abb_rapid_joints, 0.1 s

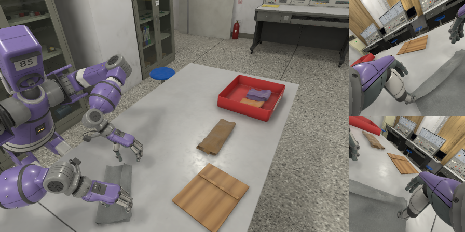R joints 119 40 -77 82 78 -53 14, 685 -123 860, 7 14 -99, 87 48 13, 62, tips 15 8 125, 21 85 125, 4 86 125, -12 86 121. L joints 150 24 -115 110 62 -81 118, 580 60 860, 14 -3 -99, -90 -43 -12, 63, tips 15 -8 124, 21 -86 126, 4 -86 125, -13 -86 121. Torso joints 261. Base. Camera 1104 -385 1543, -44 68 -59, 85 52 -4
T_ROB_R: MoveAbsJ [119.5,40.4,-77.0,81.5,78.3,-53.2,14.0], vmax, fine, tool0;
T_ROB_R: g_MoveTo 62.4;
T_ROB_R: Set_thumb [15.3,8.0,124.6];
T_ROB_R: Set_index [20.7,85.3,125.5];
T_ROB_R: Set_middle [3.9,85.5,125.2];
T_ROB_R: Set_ring [-12.2,86.4,121.3];
T_ROB_L: MoveAbsJ [149.7,24.1,-115.1,110.3,61.6,-80.8,117.7], vmax, fine, tool0;
T_ROB_L: g_MoveTo 62.7;
T_ROB_L: Set_thumb [14.9,-8.0,124.4];
T_ROB_L: Set_index [20.8,-85.6,125.5];
T_ROB_L: Set_middle [4.0,-85.8,125.1];
T_ROB_L: Set_ring [-12.7,-85.9,121.4];
Set_torso [260.8];
Set_base [0.0,0.0,0.0];

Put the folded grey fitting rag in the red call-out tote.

T_ROB_R: MoveAbsJ [120.5,44.4,-77.7,91.2,71.2,-56.9,30.2], vmax, fine, tool0;
T_ROB_R: Set_thumb [15.2,8.1,124.6];
T_ROB_R: Set_index [20.5,86.1,125.4];
T_ROB_R: Set_middle [4.1,85.3,125.4];
T_ROB_L: MoveAbsJ [149.6,27.0,-113.9,109.2,60.4,-73.3,108.2], vmax, fine, tool0;
T_ROB_L: g_MoveTo 62.6;
T_ROB_L: Set_thumb [15.4,-7.2,124.0];
T_ROB_L: Set_index [20.7,-85.5,125.2];
T_ROB_L: Set_middle [4.1,-86.0,125.7];
T_ROB_L: Set_ring [-12.6,-86.2,121.2];
Set_base [0.1,0.1,0.0];
